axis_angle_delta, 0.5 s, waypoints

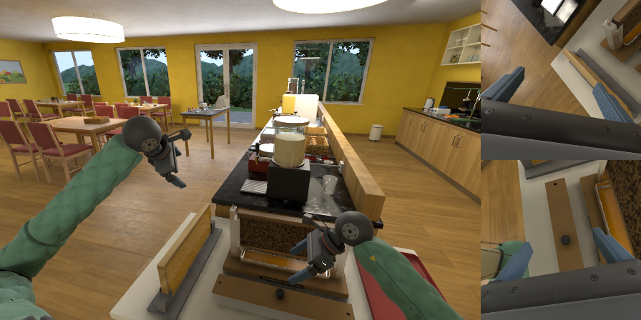R 614 210 966, -23 60 -76, 94 35 0, 97. L 539 596 1204, 64 24 -73, -46 -64 -61, 110. Camera 135 61 1487, 76 54 -37, 58 -81 0

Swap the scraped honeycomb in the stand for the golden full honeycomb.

right position: 6.8 0.9 9.0; rotation: 0.59 0.71 0.38 0.2
left position: -0.7 0.2 -7.2; rotation: -0.63 -0.13 0.77 22.2
